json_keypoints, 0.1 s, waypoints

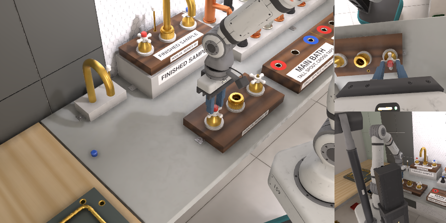R 243 -295 104, 0 0 -100, 91 41 0, 31. Base. Camera 620 414 894, -22 -67 -71, -94 34 -3
{"arm": {"points": [243.0, -295.7, 224.2, 219.6, -305.7, 104.2, 266.0, -284.8, 104.2]}, "base": [0.0, 0.0, 0.000]}

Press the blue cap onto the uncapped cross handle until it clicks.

{"arm": {"points": [243.7, -295.5, 223.8, 219.8, -305.9, 103.9, 266.1, -284.9, 103.7]}, "base": [1.1, 0.0, 0.000]}
